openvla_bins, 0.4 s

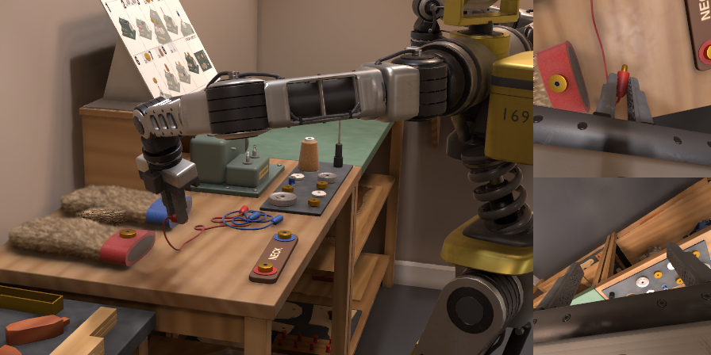R 353 -179 2018, -2 96 29, -57 23 -79, 110. L -165 67 1641, 13 81 57, 74 30 -60, 14. Base. Camera 1453, 2 -96 -29

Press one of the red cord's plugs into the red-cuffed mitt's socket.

128 128 128 128 128 128 255 101 118 140 71 131 200 0 128 128 128
